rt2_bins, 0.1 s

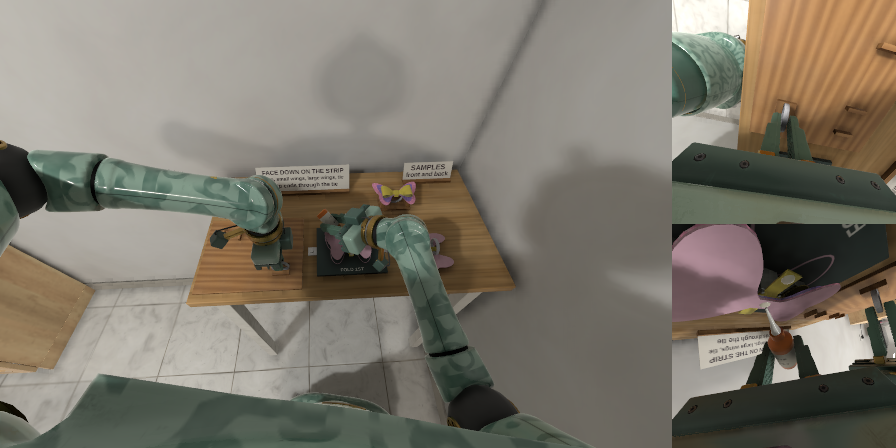R 512 69 62, 43 77 -48, -87 49 1, 27. L 402 175 39, 0 -1 -100, 98 18 0, 11. Base. Head 7 53. Camera 140 9 559, 60 7 -80, 12 -99 0

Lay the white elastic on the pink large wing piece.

0 128 128 128 128 128 128 197 128 128 128 128 129 128 237 128 128 128 128 128
